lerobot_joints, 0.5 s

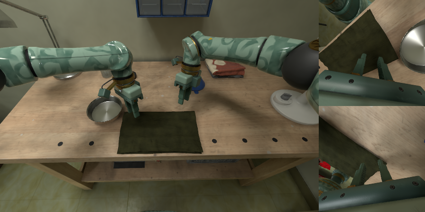R joints 97 15 -108 62 -97 98 -36, 533 -102 960, -24 7 -97, 72 -66 -23, 33. L joints 95 27 -101 89 131 -95 42, 463 100 966, -21 -10 -97, 70 68 -22, 31. Torso joints 358. Base. Head 0 50. Camera 136 0 1390, 64 0 -77, 0 -100 0
{"right_j1.pos": 97.0, "right_j2.pos": 14.8, "right_j3.pos": -108.4, "right_j4.pos": 61.6, "right_j5.pos": -97.3, "right_j6.pos": 98.4, "right_j7.pos": -35.6, "right_grip.pos": 30, "left_j1.pos": 94.7, "left_j2.pos": 26.8, "left_j3.pos": -100.7, "left_j4.pos": 88.9, "left_j5.pos": 131.3, "left_j6.pos": -95.2, "left_j7.pos": 41.8, "left_grip.pos": 28, "t1.pos": 357.7, "forward.pos": 0.0, "left.pos": 0.0, "turn_left.pos": 0.0, "pan.pos": 0.0, "tilt.pos": 50.0}

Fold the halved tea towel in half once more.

{"right_j1.pos": 96.5, "right_j2.pos": 14.0, "right_j3.pos": -106.3, "right_j4.pos": 68.7, "right_j5.pos": -101.6, "right_j6.pos": 92.5, "right_j7.pos": -4.2, "right_grip.pos": 34, "left_j1.pos": 99.7, "left_j2.pos": 25.1, "left_j3.pos": -107.2, "left_j4.pos": 102.0, "left_j5.pos": 121.8, "left_j6.pos": -84.2, "left_j7.pos": 71.4, "left_grip.pos": 31, "t1.pos": 358.9, "forward.pos": 0.1, "left.pos": 0.0, "turn_left.pos": 0.0, "pan.pos": 0.0, "tilt.pos": 50.0}
